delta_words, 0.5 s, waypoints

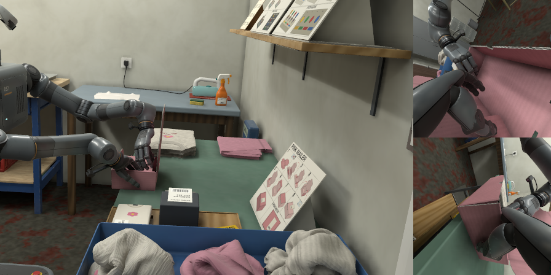R -218 600 1521, 63 77 9, -10 -3 99, 4, tips 14 38 122, 24 58 124, 6 58 124, -14 58 120. L -195 571 1676, 38 93 -5, 26 -6 96, 70, tips 16 -1 123, 27 -87 125, 6 -87 125, -16 -87 121. Base. Camera 626, 2 26 97, 100 -8 0

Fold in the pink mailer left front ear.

R right 1 down 11 near 2 tipleft 1 close 4t505525489i499486494m500494497r500498499 L left 32 up 50 away 43 tipnear 6 ccw 23 tipleft 14 close 5t500495500i500500500m500500500r500500500 B500500500
